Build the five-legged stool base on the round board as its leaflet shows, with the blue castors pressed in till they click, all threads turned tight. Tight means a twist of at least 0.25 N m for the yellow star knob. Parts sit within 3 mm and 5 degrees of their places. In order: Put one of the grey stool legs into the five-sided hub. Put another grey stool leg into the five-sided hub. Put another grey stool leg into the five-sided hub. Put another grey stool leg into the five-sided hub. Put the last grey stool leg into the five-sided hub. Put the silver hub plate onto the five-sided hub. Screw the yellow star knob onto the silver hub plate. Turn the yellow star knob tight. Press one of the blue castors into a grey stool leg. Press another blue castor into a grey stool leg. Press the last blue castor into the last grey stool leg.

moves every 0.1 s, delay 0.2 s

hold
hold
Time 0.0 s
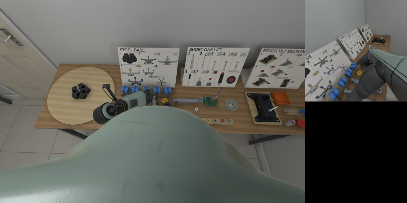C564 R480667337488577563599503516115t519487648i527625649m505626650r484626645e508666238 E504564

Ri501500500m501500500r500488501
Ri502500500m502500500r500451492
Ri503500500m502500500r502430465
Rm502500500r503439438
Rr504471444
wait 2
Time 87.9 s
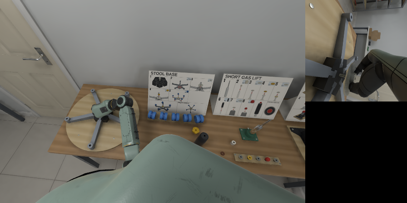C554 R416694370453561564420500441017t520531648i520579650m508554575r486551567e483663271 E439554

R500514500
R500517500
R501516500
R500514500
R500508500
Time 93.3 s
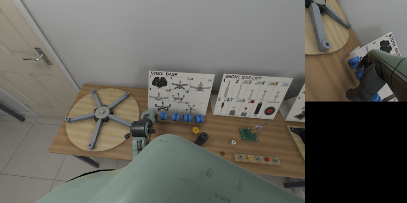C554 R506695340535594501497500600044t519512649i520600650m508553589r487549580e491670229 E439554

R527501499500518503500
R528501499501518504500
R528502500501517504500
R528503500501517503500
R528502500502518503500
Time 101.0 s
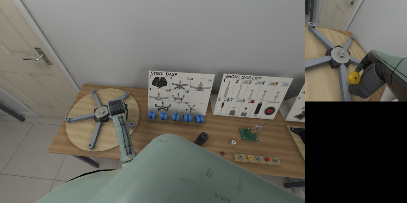C554 R441691360501600500452501588023t519527649i520583650m508554576r486551568e482666262 E439554

R458497518500482501500
R462499517500484501500
R467502515500486501500
R478504510501491501500
R489505505501495501500
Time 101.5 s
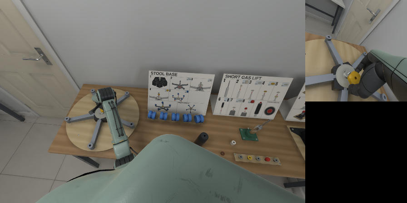C554 R419690369501600500426501568023t519527649i520583650m508554576r486551568e474659278 E439554

R496504502
hold
hold
R501502500500500501500
R501504499500500502500
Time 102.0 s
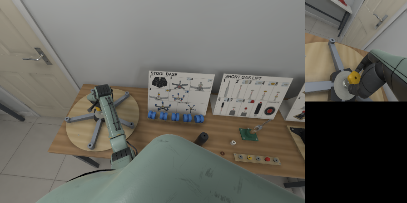C554 R415692371501600500422500562023t519527649i520583650m508554576r486551568e473658280 E439554

R501507499
R500509500
R500510500
R500510500500502500500
R500506500500514500500
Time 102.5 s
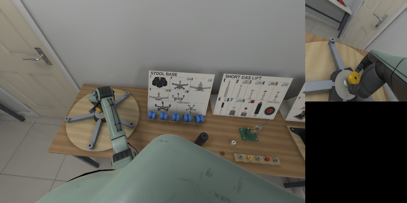C554 R415695371499600500422499562023t519527649i520583650m508554576r486551568e473659279 E439554

R500502500500527500500
R500501500500532500500
R500501500500532500500
R500501500500533500500
R500500500500533499500t503518496
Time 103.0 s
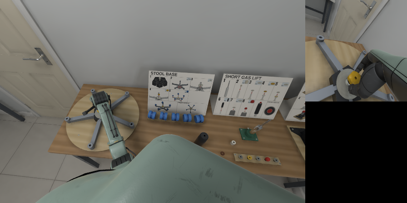C554 R415697371499600500452500588023t519527648i520583650m508554576r486551568e472661272 E439554

R500500500500533499500
R500501500500533499500
R500500500500533499500
R500500500500530499500
R500500500500519499500
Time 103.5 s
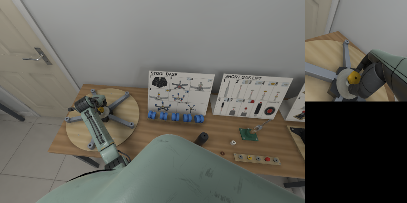C554 R415697371498600500513500599023t519527648i520583650m508554576r486551568e464659273 E439554

hold
hold
hold
R500500500500500500500t501509498i501491498
R500499500t499500500i500499500
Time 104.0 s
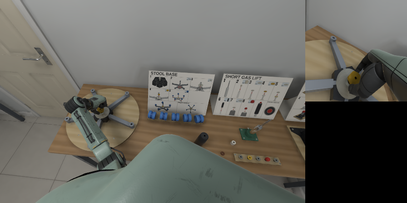C554 R415697371499600501535500594023t519527648i520583650m508554576r486551568e461658274 E439554

R499498496t500499500i500501500
R499498491499500500500
R507499484499498499500t500499500i500499500
R515499477500495499500t500498500i500497499
R510500472500493500500t500496500i500495499
R498500472499493500500t500497500i501494499
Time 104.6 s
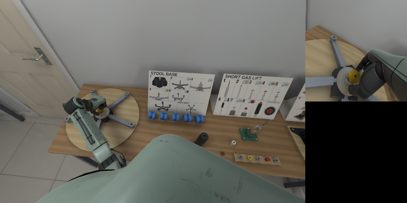C554 R418697367500600500533500594029t519525648i519593651m508554576r486551568e465661269 E439554

R484500479499493500500i501493499
R474501489500492500500i501493499
R469501503500491501500i501496499
R475502516499492500500
R488502524499492500500i500505501
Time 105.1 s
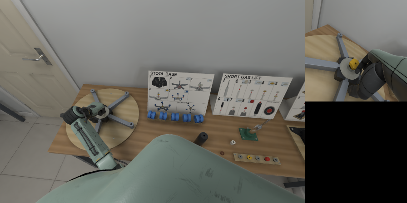C554 R412696357500600501521499598027t519522648i520582649m508554576r486551568e464662265 E439554

R503501526500492500500i500507502
R517500522500493501500i499508502
R527500514500494501500i498509501
R535501502500494500500i497507500
R533501489500494500500
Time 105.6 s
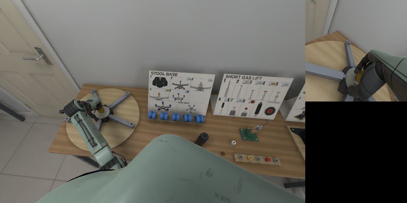C554 R411697368499600500506500600031t519522648i522589650m508554576r486551568e466660271 E439554

R520500478500494500500i499495500
R506500473500493500500i499493500
R491501476500493499500i500493500
R479501482500493500500i501491499
R469501493499492501500i501492499
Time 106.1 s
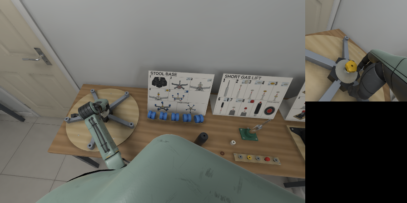C554 R422697360500600501495499600034t519522648i518595650m508554576r486551568e473665261 E439554

R468502507499491500500
R479503519499492499500i499504501
R494502527499493500500i499506501
R510499527500493501500i499507501
R520499523500494501500i499508501
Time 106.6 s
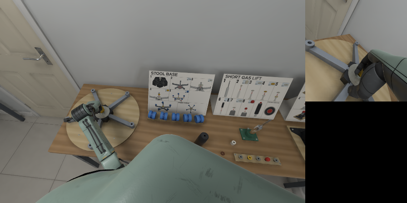C554 R411697361500600500481500598027t519522648i520582649m508554576r486551568e469663267 E439554

R520500515501497500500i497507500
R511500505
Ri499498499
Ri499496499
Ri500495500
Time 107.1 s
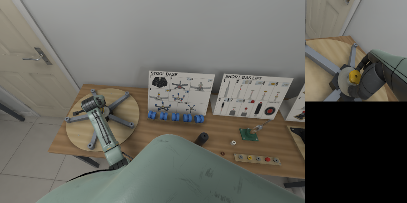C554 R416697369499600500474500597033t519522648i519594650m508554576r486551568e470662269 E439554

R502500499i500494500
R513499497500498500500i500493500
R524500493499496500500i501492499
R523500484499496500500i501490499
R514500476500496500500i501489499
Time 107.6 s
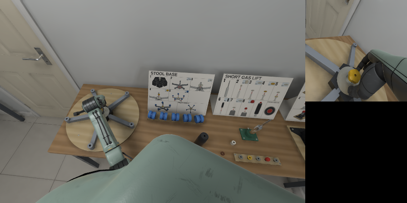C554 R420697368499600500472499596033t519522648i518594650m508554576r486551568e474663267 E439554

R498500473500495500500i501489499
R483500476500494499500i501491499
R473501487499494499500
R471503500499495500500i500502500
R477502514499495500500i500504500
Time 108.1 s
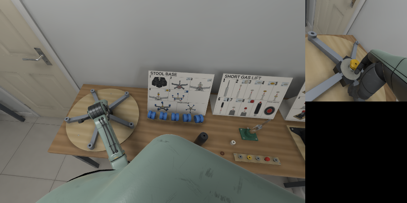C554 R420697358500600501464499593026t519522648i520580649m508554576r486551568e476666261 E439554

R487500523499495500500i499508501
R503500527500496501500i499509501
R516500526501496501500i498511502
R530500519501496500500i497511502
R536501507500497500500i497502500
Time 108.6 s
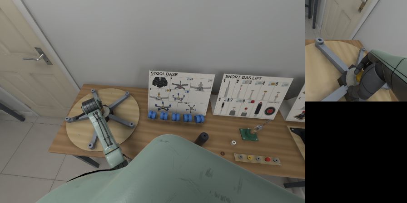C554 R413697366499600500455500590029t519522648i522586649m508554576r486551568e473662270 E439554

R530501491500497500500i498496500
R518500478500496499500i499494499
R501500474500495499500i500495500
R489501475500495500500i501494499m500500501r500500501
R475501481499494501500i501496499
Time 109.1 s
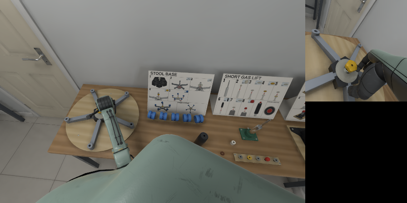C554 R426697364500600501449499586033t519522648i518593650m508554576r486551568e478665264 E439554

R468501492499494500500i500502500
R472502508499494499500i499506501
R482502522499495499500i499508501
R497500529500495500500i499507501
R511499530500495501500i499508501
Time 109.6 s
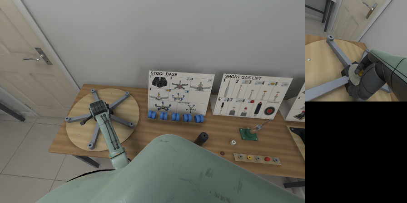C554 R415698361500600500441500581028t519522648i520584649m508555577r486551569e475664267 E439554

R525499524500496500500
R531500512500497500500
R529500496501497500500i499495500
R521500483501496500500i500493500
R510500473500495500500i500493499
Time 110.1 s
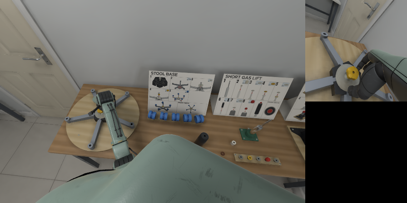C554 R423698370500600500434500576034t519522648i519596650m508555577r486551569e477662271 E439554

R498501468499495500500i501490499
R479501471499494500500i501493499
R467501484499494499500
R466500504499495499500i500502500m500499504r500498503
R474500521500495500500i500503500m500499506r500498506
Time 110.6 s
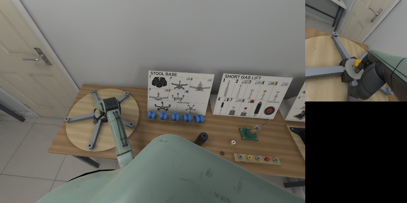C554 R422698358499600501428499570029t519522648i520586649m508555577r486551569e478665265 E439554

R489500533500495501500m500500507r500499506
R502499536500496501500m500500507r500499507
R505498524t501500500m500499506r500499505
R503499508
Rm500499502
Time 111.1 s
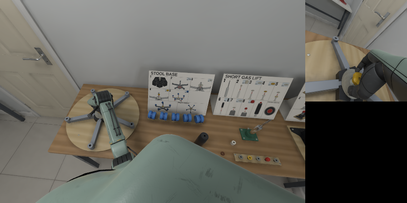C554 R415698370500600500423500563030t519522648i520589649m508554586r487549577e473659278 E439554

Rm500500501r500500501
Rt500502500m499500501
R500501501t500505500i500497500
R500502500m500500501
Rt500504500
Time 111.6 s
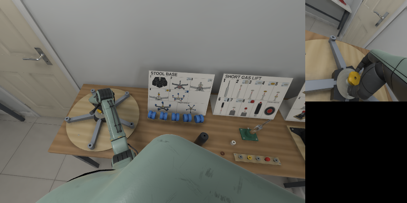C554 R415698371500600500423500564029t520523649i520589649m508552589r487549579e474659278 E439554

Rt500499500i500497500
Rt500505499i500496500
R500500500500502500500t501517496i502484497m500500497r500500497
R500500500500513500500t502529492i504474493m500499496r500500496
R500500500500526500500t503531491i505472491
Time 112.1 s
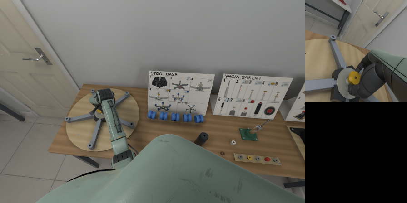C554 R415698371500600500423500564024t520526648i520586650m508552589r487549579e474659277 E439554

R500500500500532500500t504532491i505471491m500500496r500500497
R500499500500532500500i504471491m500500496r500500497
R500499500500532499500m500500496r500500497
R499500500500533499500t506531491m500500496r500501497
R500500500500533499500m500500496r500501497
